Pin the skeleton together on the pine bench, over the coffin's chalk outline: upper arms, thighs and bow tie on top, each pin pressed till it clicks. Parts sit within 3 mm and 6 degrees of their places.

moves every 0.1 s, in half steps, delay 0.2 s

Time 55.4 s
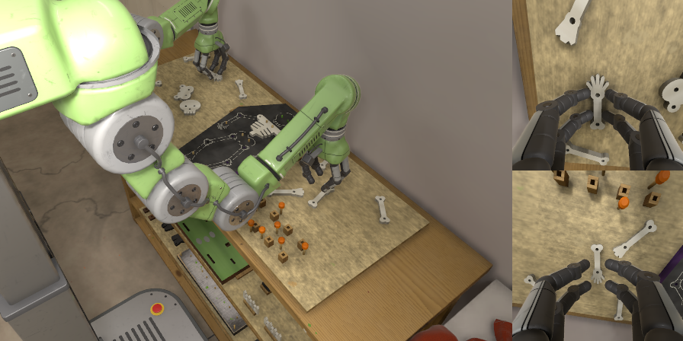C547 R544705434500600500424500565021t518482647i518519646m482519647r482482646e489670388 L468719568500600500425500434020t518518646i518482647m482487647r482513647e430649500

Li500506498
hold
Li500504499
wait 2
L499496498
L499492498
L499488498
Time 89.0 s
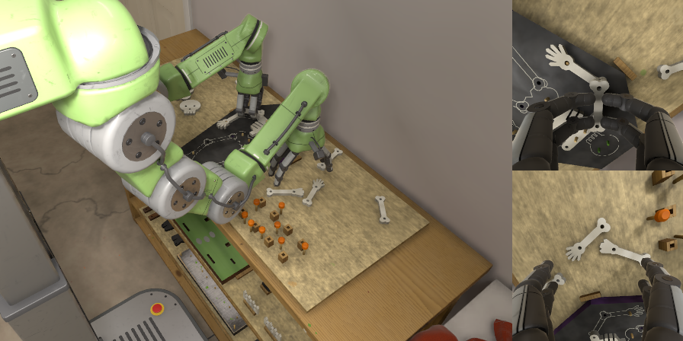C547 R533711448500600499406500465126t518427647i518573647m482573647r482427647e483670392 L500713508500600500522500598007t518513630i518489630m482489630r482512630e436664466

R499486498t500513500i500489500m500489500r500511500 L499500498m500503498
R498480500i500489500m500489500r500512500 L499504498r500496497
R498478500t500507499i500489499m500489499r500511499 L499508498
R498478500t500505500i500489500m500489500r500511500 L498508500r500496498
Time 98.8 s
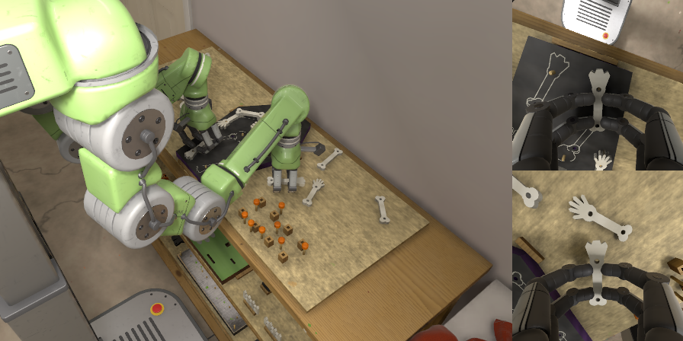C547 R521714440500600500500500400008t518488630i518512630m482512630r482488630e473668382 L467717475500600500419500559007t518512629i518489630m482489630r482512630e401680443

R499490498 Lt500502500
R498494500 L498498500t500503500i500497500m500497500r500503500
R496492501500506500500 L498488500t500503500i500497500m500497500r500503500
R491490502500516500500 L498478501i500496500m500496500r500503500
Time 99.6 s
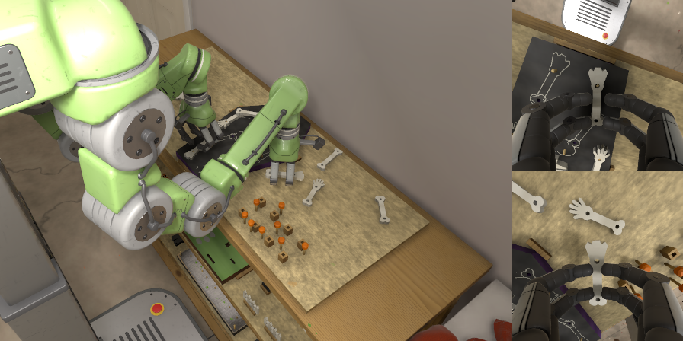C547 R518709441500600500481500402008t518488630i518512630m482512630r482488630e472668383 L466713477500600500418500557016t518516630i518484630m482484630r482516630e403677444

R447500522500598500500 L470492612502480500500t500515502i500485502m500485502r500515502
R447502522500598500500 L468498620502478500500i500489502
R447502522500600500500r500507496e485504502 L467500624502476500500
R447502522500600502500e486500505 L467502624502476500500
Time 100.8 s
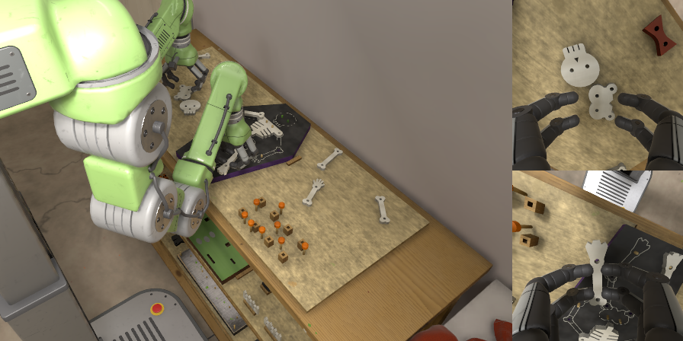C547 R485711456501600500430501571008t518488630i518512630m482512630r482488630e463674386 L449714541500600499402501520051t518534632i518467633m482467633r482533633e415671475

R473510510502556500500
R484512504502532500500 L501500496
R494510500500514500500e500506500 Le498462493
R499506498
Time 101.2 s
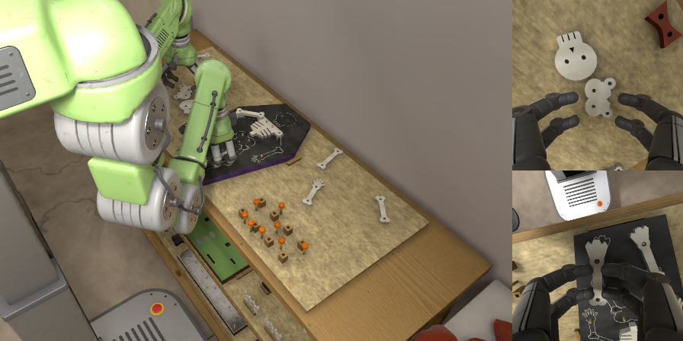C547 R479713458501600500464500593008t518488630i518512630m482512630r482488630e462676387 L449715541500600500402500519051t518534632i518467633m482467633r482533633e415671475

R499500498502500500500
L499498498
hold
hold
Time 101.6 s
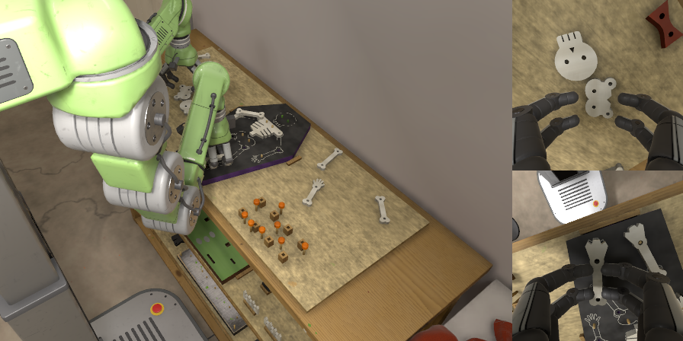C547 R478714459500600500467500594008t518488630i518512630m482512630r482488630e462676387 L449715541500600500402500519051t518534632i518467633m482467633r482533633e415667474

hold
hold
hold
L501498496
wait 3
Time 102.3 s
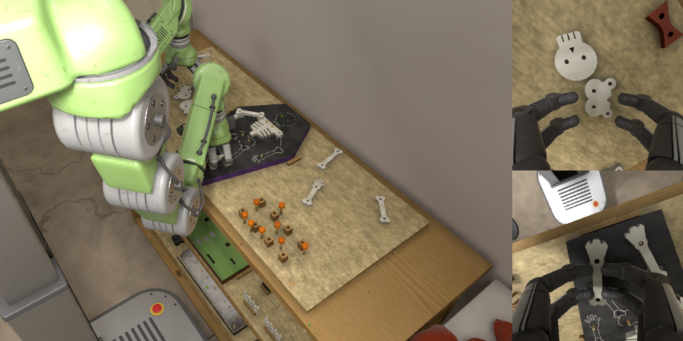C547 R478714459500600500467500594008t518488630i518512630m482512630r482488630e462676387 L449715541500600500402500519051t518534632i518467633m482467633r482533633e415667474

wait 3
L499502498
R501500496 L499508498
R503502497 L497516497500502500500
R502504499 L497522497
R500508498 L499522498502502500500
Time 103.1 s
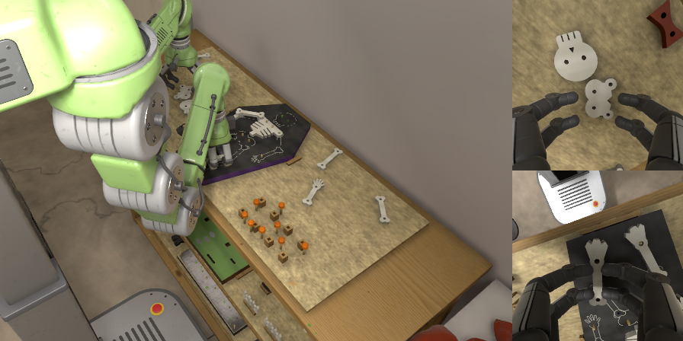C547 R479715459500600500466500594008t518488630i518512630m482512630r482488630e462676387 L449717541500600499402500520051t518534632i518467633m482467633r482533633e414667473

R499514498 L499520498t500496498i500502498m500502498r500498498
R499516498 L499512498t500494498i500505498m500505498r500496498
R500514498 L499508496r500496498
R501510496 Lm500504499r500496499
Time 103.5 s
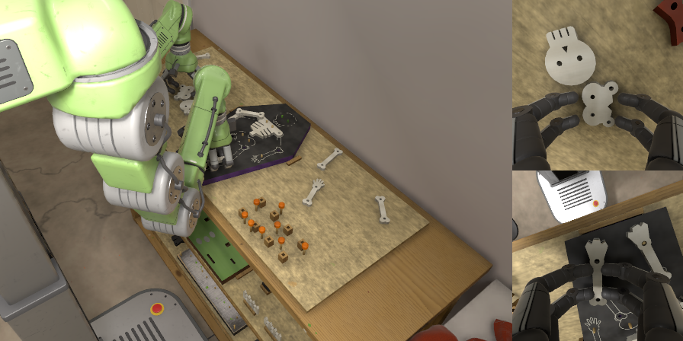C547 R479717459500600500467500594008t518488630i518512630m482512630r482488630e462677386 L449721541500600500402500521047t518531631i518468632m482468632r482532632e414668473

Rt500502499i500497499m500496498r500504498 Lt500497500m500501500r500499500
R500500498500500500500t500501499i500499499m500498499r500502499 Lt500495499i500505499m500504499r500496499
Rt500499500i500501500m500501500r500499500 Lt500493498i500508497m500507497r500492497
Rt500499500i500501500m500501500r500499500 Lt500492497i500510496m500509496r500490496
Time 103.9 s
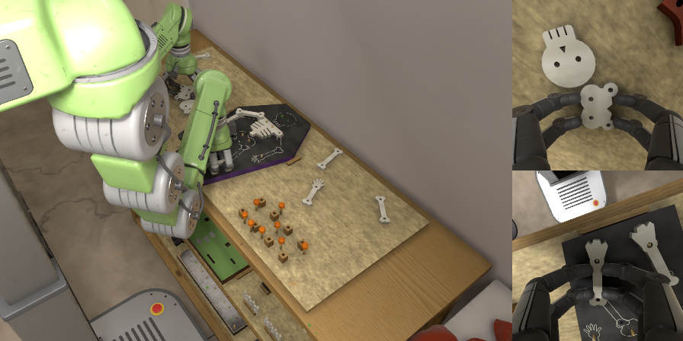C547 R479719459500600500467500594008t518488630i518512630m482512630r482488630e462677386 L449722541500600500402500521041t518528631i518470631m482471631r482530631e414668473

Rt500498500i500502500m500502500r500498500 Lm500509497
Rt500497500i500502500m500503500r500498500
Ri500502500r500498500 Li500509497
hold
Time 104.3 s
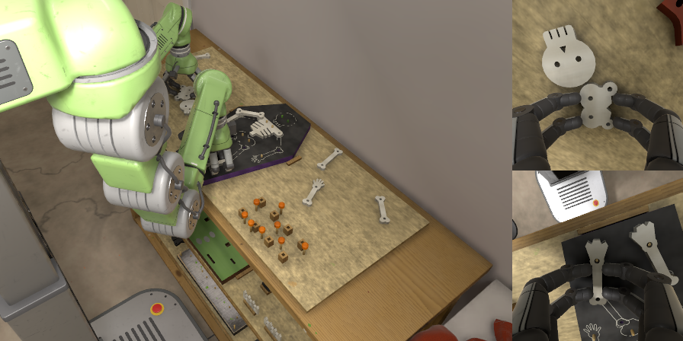C547 R479719459500600500466500594012t518486630i518514630m482514630r482486630e462677386 L449722541500600500402500521040t518527631i518471630m482472630r482529631e414668473

hold
R499492498 L499496498
R499486498 L499492498
R499478496i500501500m500501500 L500486498
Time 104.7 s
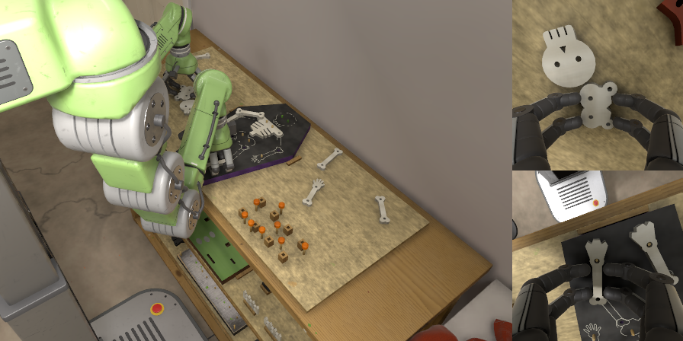C547 R479718459500600500467500594015t518484630i518515630m482516630r482484630e462677386 L449722541500600500402500521040t518526631i518471630m482472630r482529631e414668473

R499476496r500499500 L500482498
R500482498
R500492498
Rt500499501i500501501
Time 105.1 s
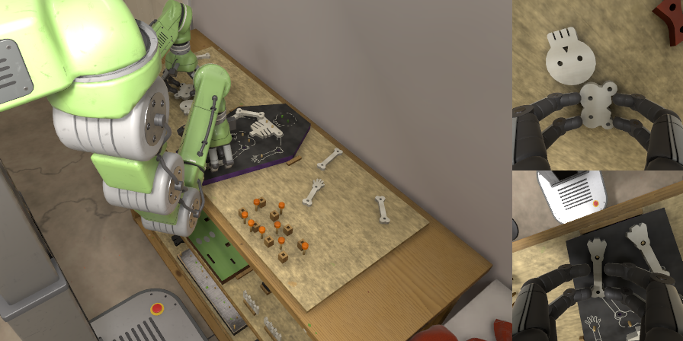C547 R479714459500600500467500594016t518484630i518516630m482517630r482483630e462676387 L449720541500600500402500521040t518526631i518471630m482472630r482529631e414668473

hold
Rt500497500i500503500m500503500r500497500 L501496496
R501490496t500495500i500505500m500505501r500495501 L504490491500498500500
R508482494500496500500 L511484482500494500500
R530474487500490500500m500503500r500497500 L528476462500486500500
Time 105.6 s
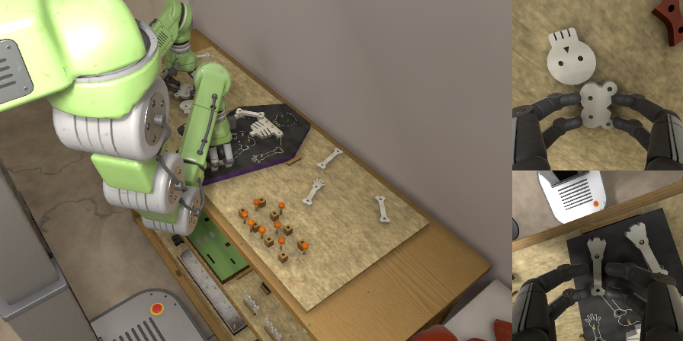C547 R479714459500600500466500594022t518480631i518519630m482519630r482481630e462676387 L449719541500600500402500520040t518526631i518471630m482472630r482529631e414668473

R557474479500482500500 L546470440500476500500
R586478470500472500500 L564468419500468500500
R607484461500464500500 L573472407500462500500
R618488458500460500500 L579478400498460500500
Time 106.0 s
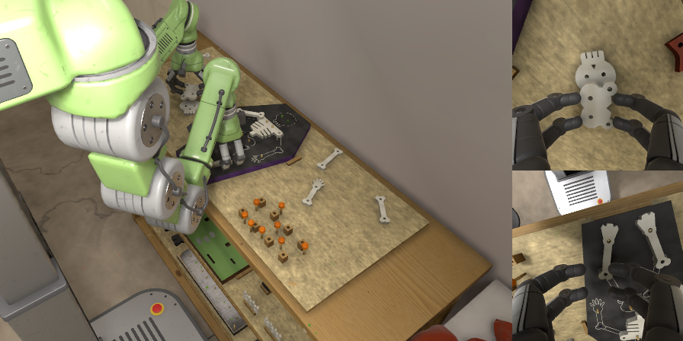C547 R490709455500600500455500589027t518478631i518522631m482522630r482478630e466674387 L458714530500600500400500505040t518526631i518471630m482472630r482529631e416669467

R622490459500458500500 L579484398498460500500
R621490461500458498500 L578490402498460500500
R617492462500460498500 L576496402498460500500
R613508461499462498500 L577498400499460498500
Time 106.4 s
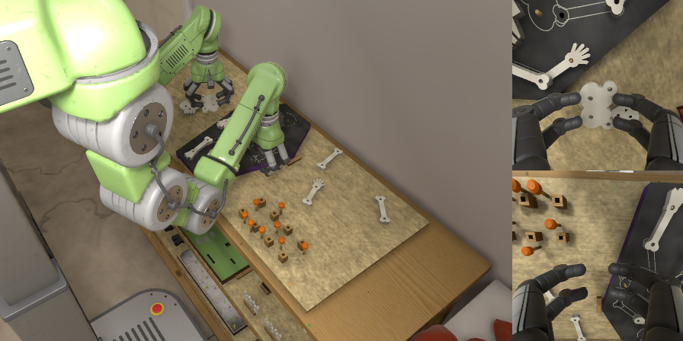C547 R518707446499600500428499570027t518478631i518522631m482522630r482478630e474671387 L476710507499600500404499472040t518526631i518471630m482472630r482529631e420670460

R606524463499464498500 L576498402499462498500
R584542470500470498500 L568502412499466498500
R561550478500478498500 L556508427498470500500
R532546489501488496500 L535512453500480500500
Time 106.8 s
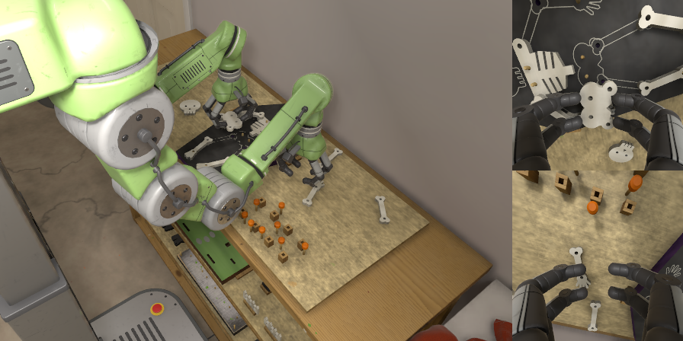C547 R537712440499600500415499553027t518478631i518522631m482522630r482478630e484669388 L490710490500600500413500451040t518526631i518471630m482472630r482529631e425671455

R511532497501494496500 L519512476500490498500
R500518500 L504510491
R498508501 L499506498
L498502501498500500500
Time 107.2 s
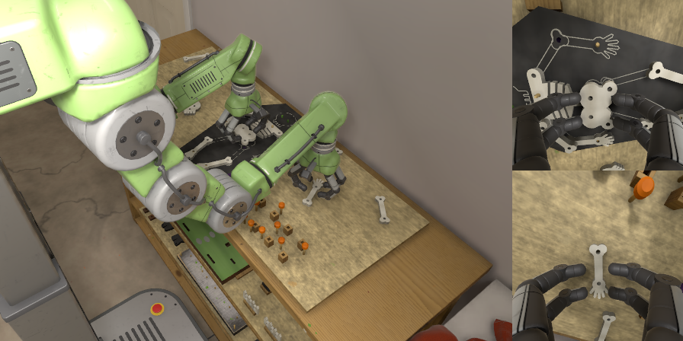C547 R541719438500600500412500548027t518478631i518522631m482522630r482478630e485670387 L495713483500600501418500442040t518526631i518471630m482472630r482529631e427672453

hold
hold
R499498498
hold
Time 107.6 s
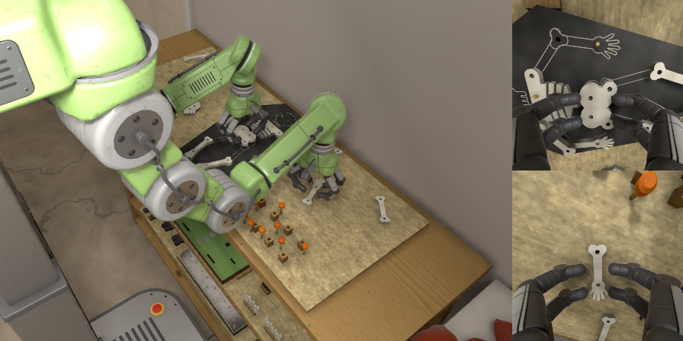C547 R541720439500600500412500548027t518478631i518522631m482522630r482478630e485670387 L495714484500600500418500442040t518526631i518471630m482472630r482529631e427672454

hold
Re501476502 L496498499
Re501476502
Re501476502
Re501476502
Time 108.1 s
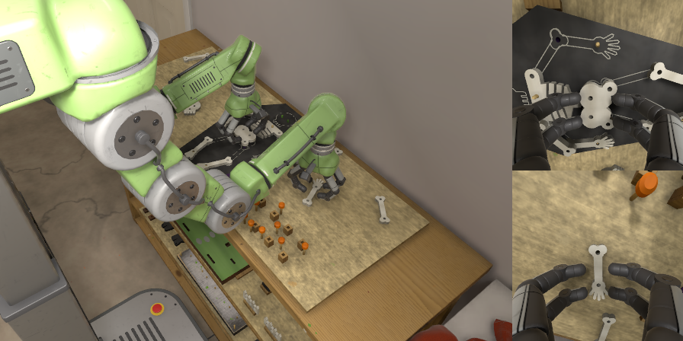C547 R541720438500600500412500548027t518478631i518522631m482522630r482478630e485670387 L495714484500600500418500442040t518526631i518471630m482472630r482529631e427672454

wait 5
R498504500
R498510500 L496500499
R496514499 L496504499
R496516501t500505500i500497500m500497500r500503500 L496506499
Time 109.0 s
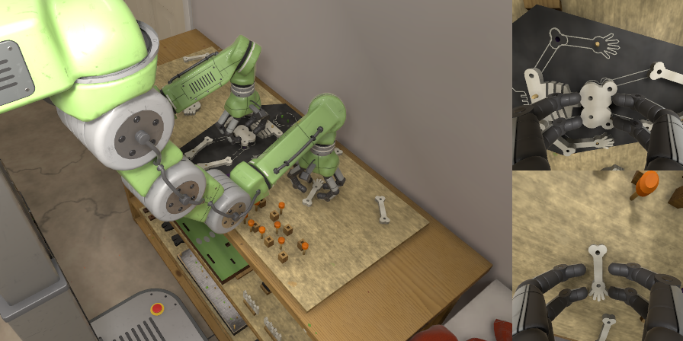C547 R541721438500600500412500548027t518478631i518522631m482522630r482478630e485670387 L495714484500600500418500442040t518526631i518471630m482472630r482529631e427672454

R498512500t500507500i500495500m500495500r500505500 L498510500
R498506500i500495500 L498514500
Rt500503500i500495500m500495500r500505500 L498512500t500493496i500509498m500508498r500490497
Rt500502500i500495500m500498500r500502500 L498506500t500494497i500507498m500506498r500493498
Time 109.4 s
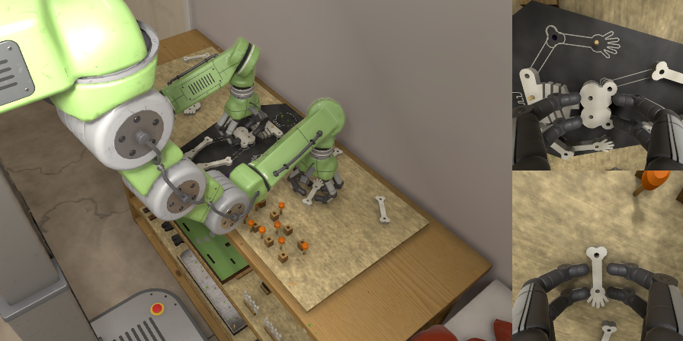C547 R541723439500600500412500548016t518484631i518517631m482518630r482482631e484671387 L495717484500600500418500442040t518526631i518471630m482472630r482529631e427672453

Rt500502500i500495500m500501500r500499500 Lt500498499i500503499m500502499r500498499
R499502498t500503500i500495500m500501500r500499500 L498498500t500501501i500500499m500500499r500501500
Rt500503500i500496500 Lt500502501i500499500m500499500r500502500
Rt500499499i500498499m500497499r500503499 L498496500t500503500i500498500m500498500r500503500
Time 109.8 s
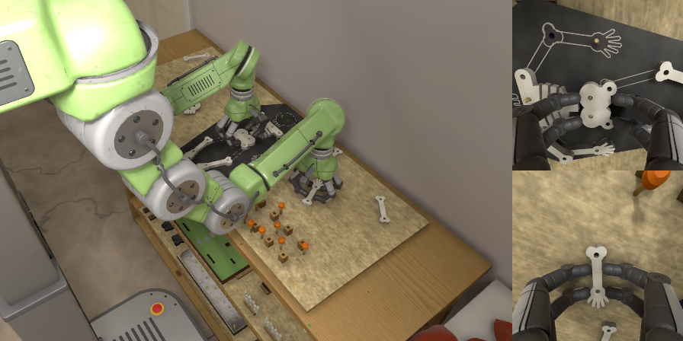C547 R541723439500600500412500548010t518486631i518513631m482518631r482482631e484671387 L495717484500600500418500442040t518526631i518471631m482471630r482529630e426673453

Rt500501498i500496497m500494497r500506497 Lt500504500m500497500r500502500
Rt500503497i500493495m500491496r500509496 Lm500498500
Rt500505498
Rt500504498i500494497 Lt500501500
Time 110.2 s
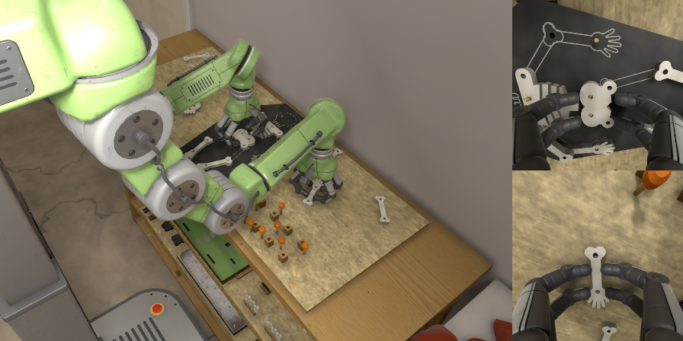C547 R541724439500600500412500548008t518487629i518511629m482516630r482483630e484671387 L495717484500600500418500442045t518530631i518469630m482469630r482532630e426672453

hold
hold
R498490500 L499488498
R496480501500498500500t500502500i500496499m500496499r500505499 L498476500
R492466506500484500500 L486462505
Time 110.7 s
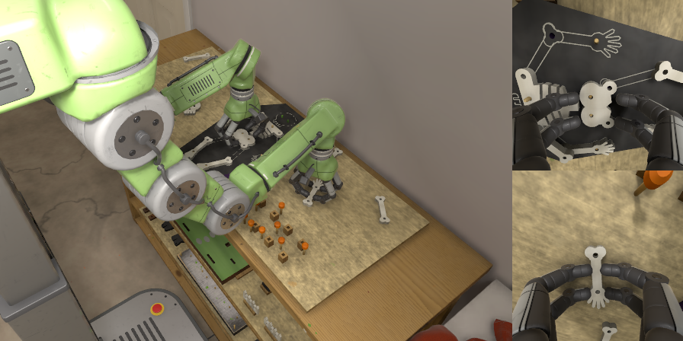C547 R541723439500600500412500548008t518487629i518511629m482516630r482483630e484671387 L495716484500600500418500442046t518531631i518469630m482469630r482532630e426672453

R484462513500466500500t500502499r500505498 L467456514500502500500t500499500i500503500m500503500r500497500
R476464523500442500500 L437466527t500497500i500505500m500505500r500495500
R467474531500422500500e499496510 L409482541500504500500i500505500e446490494
R462482538500408500500e499500510 L388494552t500494499i500505500m500505500r500495500e431484489
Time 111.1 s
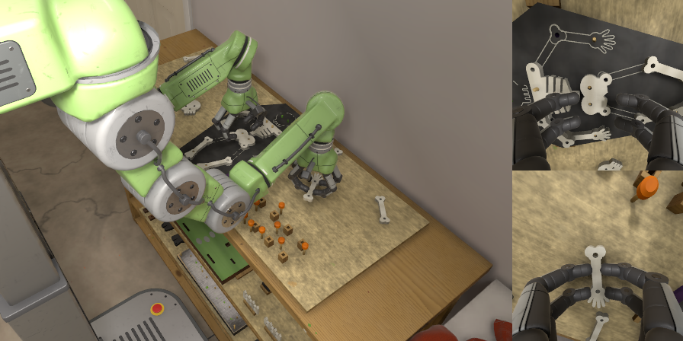C547 R538717441500600500404500526008t518487630i518511630m482517630r482483630e484670388 L489708487500600500418500443043t518530631i518471630m482471630r482529630e423671454

R459484539500404500500t500503498i500495497m500494497r500506497e497502512 L380502556501504502500t500498499i500502499m500502499r500498499e432486485
R459488539500400502500i500494497m500493497r500507497 L378508558501506502500t500497498i500505498m500505498r500495498
R462490538500402500500t500504498 L379512556t500499500i500501500m500501500r500498500
R462490538500402500500 L380516556500504502500t501500500i500502500m500502500r500498500
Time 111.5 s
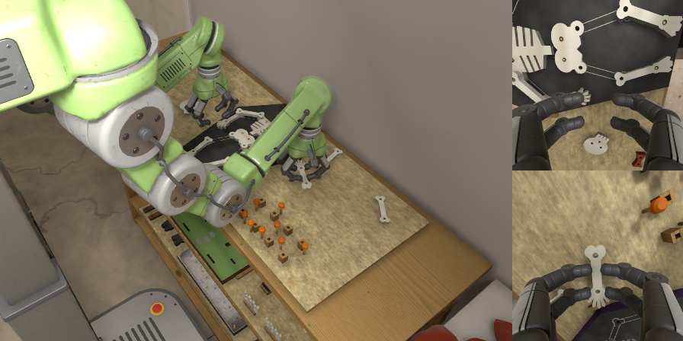C547 R530714449500600500408500460008t518487630i518511630m482516630r482483630e482670392 L465708498501600500416500446034t518526630i518476630m482476629r482525629e409669450

R460492537500402500500 L380518556501506502500t500500501i500499501m500499501r500501501
R460494537502400500500 L378518558501506502500t500499500i500502500m500502500r500498500
R460496537502400500500 L381518554501506502500t500499501i500499501m500499501r500501501
R460496537500402500500 L395524548
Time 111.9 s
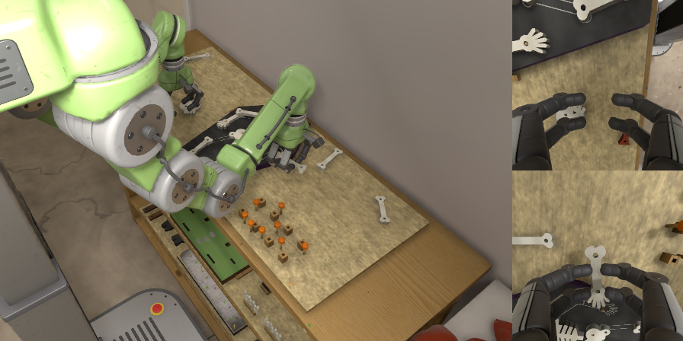C547 R522712458500600500457500410008t518487630i518511630m482516630r482484630e480668396 L440712510501600500414501449032t518525630i518477630m482477630r482523630e401670447

R462496538500404500500 L416528537501502502500
R465500532500410500500 L449528524502502500500
R470502528502422500500 L477526511
R479508517502448500500 L493518502
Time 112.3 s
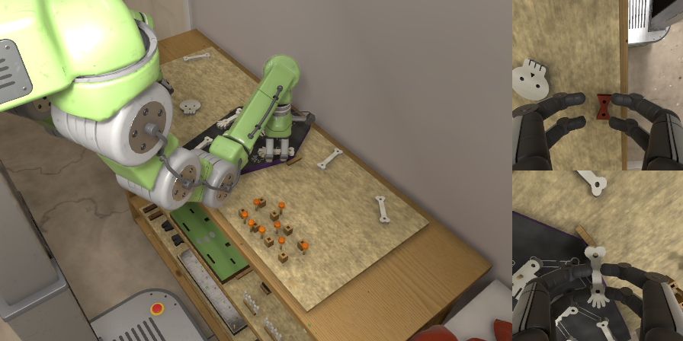C547 R515712465500600499516499401008t518487630i518511630m482516630r482484630e478666400 L424716518501600499413500451032t519524631i518476631m482476631r482524631e400671447

R489510510502470500500 L499508498
R496508501t500502499i500495498m500494497r500506497
R499504498i500497499m500495498r500505498
R499502498500500500500
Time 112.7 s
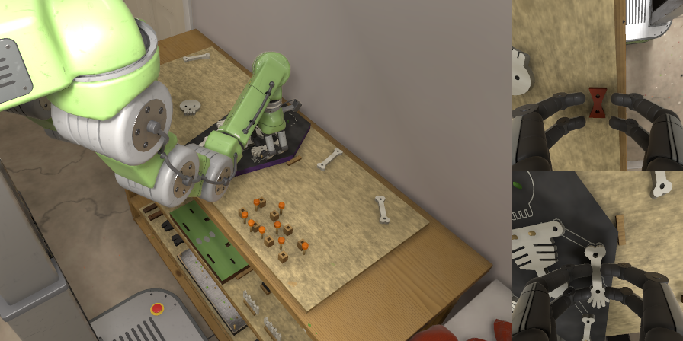C547 R511714469500600500549500413008t518487630i518511630m482516630r482484630e477666401 L422720518501600500413500451032t519524631i518476631m482476631r482524631e399672446

hold
Rt500502499i500496498
hold
hold
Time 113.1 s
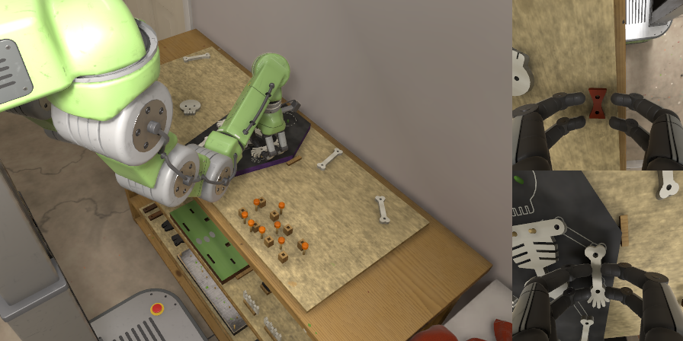C547 R511714469500600500549500413008t518487630i518511630m482516630r482483630e477666401 L422720518500600500413500451032t519524631i518476631m482476631r482524631e399672446

hold
hold
L501498496
hold
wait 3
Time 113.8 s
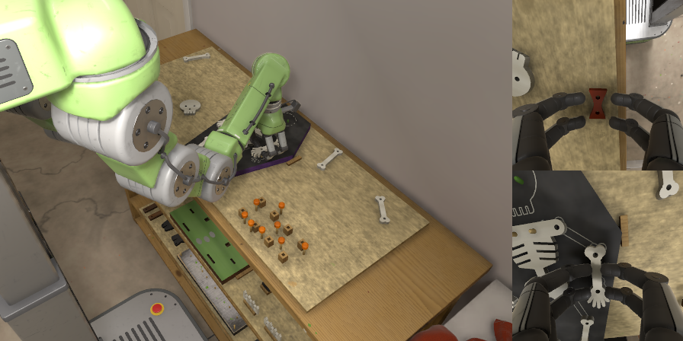C547 R511714469500600500549500413008t518487630i518511630m482516630r482483630e477666401 L422720518500600500413500451032t519524631i518476631m482476631r482524631e399672446

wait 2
L500504498
R501500496500502500500 L500510498
R501502494500504500500 L499516498500500502500
R500504494500504500500 L499516498t500497500i500503500m500503500r500497500
R499508496500504500500 L500512498t500495500i500505500m500508500r500492500
R499512498 L500508498t500495500i500505500m500505500r500495500
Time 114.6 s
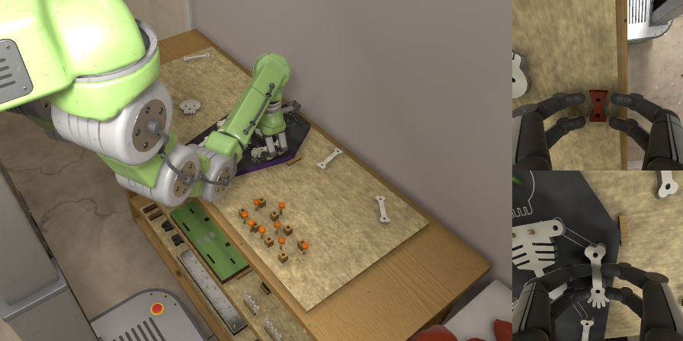C547 R512715468500600500547500412008t518487630i518511630m482516630r482483630e477666401 L422723518500600500413499451031t519523631i518477631m482477631r482524631e399673446

R500514498 Li500505500m500505500r500495500
R500516498 Lt500498500i500505500m500505500r500495500
R499512498 Lt500502500i500501500m500501500r500499500
R500506498t500501499i500497498m500496498r500504498 Lt500500499i500503498m500503498r500496498
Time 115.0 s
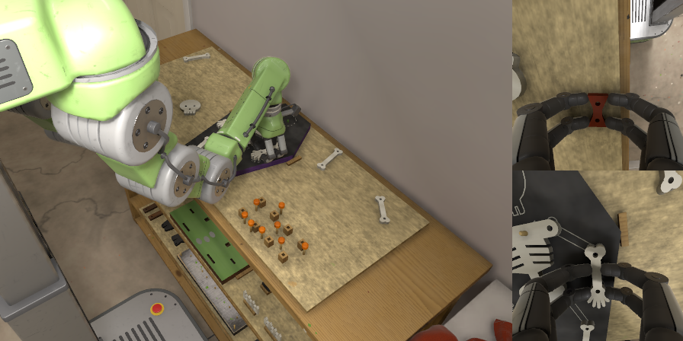C547 R512718468500600500546500411008t518487630i518511630m482516630r482483630e477666401 L422723518500600500413500451021t519519631i518482631m482483631r482518631e399673446

Rt500501500i500499500m500499500r500501500 Lt500497497i500506496m500506496r500493496
R499498498t500499500i500501500m500501500r500499500 Li500507497m500507496r500492496
Rt500499500i500501500m500501500r500499500 Lr500493497
Rt500498500i500502500m500502500r500498500
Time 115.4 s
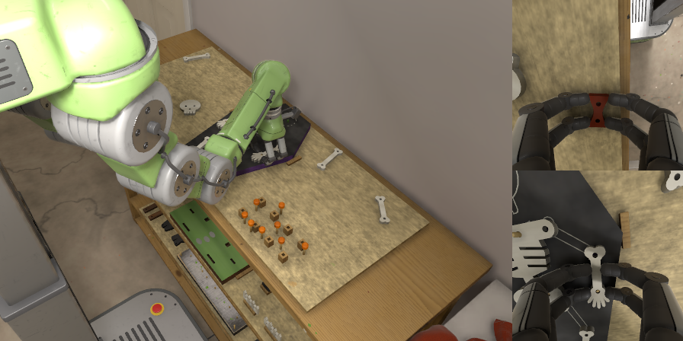C547 R512719468500600500546500411010t518486630i518512630m482517631r482483631e477667401 L422724518500600500413500451021t519520629i518483629m482483630r482517630e399673446

Rt500497500i500503500m500502500r500498500
R500498498t500497500i500503500m500503500r500497500
hold
hold
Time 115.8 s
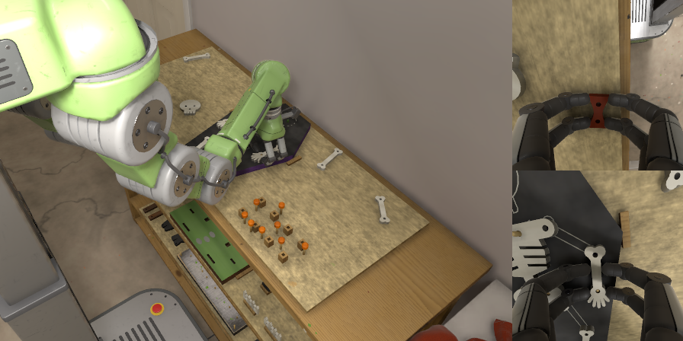C547 R512719468500600500546500411016t518482630i518515630m482520631r482480630e476667400 L422724518500600500413500451021t519520629i518483630m482483630r482517630e399673446

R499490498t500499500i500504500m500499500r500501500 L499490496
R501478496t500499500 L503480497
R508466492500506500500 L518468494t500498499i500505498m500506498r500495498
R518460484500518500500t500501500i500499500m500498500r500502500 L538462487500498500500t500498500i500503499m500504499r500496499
